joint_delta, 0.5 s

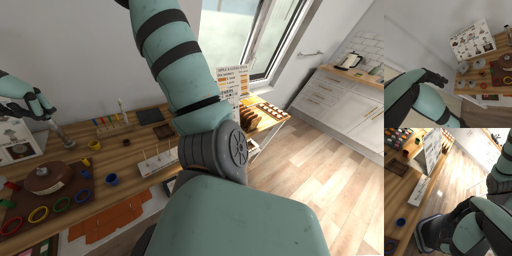R joints 142 56 -118 92 -81 128 -26, 418 -170 422, 21 12 -97, -86 -44 -24, 6, tips 15 26 90, 15 53 92, 5 36 62. L joints 136 74 -82 113 135 -107 103, 414 148 519, 0 0 -100, -100 0 0, 81, tips 13 10 103, 18 -89 104, 3 -90 105. Torso joints 265. Base. Head -73 42. Camera 72 -77 617, 15 -71 -69, -95 -30 10

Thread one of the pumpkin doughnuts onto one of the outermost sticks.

R498497499496500500498501t500500500i500500500m500500500 L498499500498498501498500 B421372554
